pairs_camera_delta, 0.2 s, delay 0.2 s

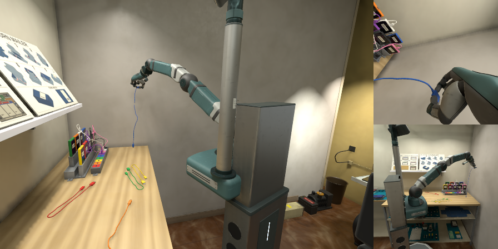R -350 -264 1328, -5 64 76, -96 -23 13, 4, tips 17 33 106, 18 60 107, 7 45 63. Base. Camera 501, 3 -98 -20

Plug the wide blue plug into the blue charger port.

grip=-4 thumb thumb_x=+1 thumb_y=+12 thumb_z=-6 index index_x=+3 index_y=-12 index_z=-6 middle middle_x=+0 middle_y=+0 middle_z=+0 | base forward=+0 left=+0 turn_left=+0.0
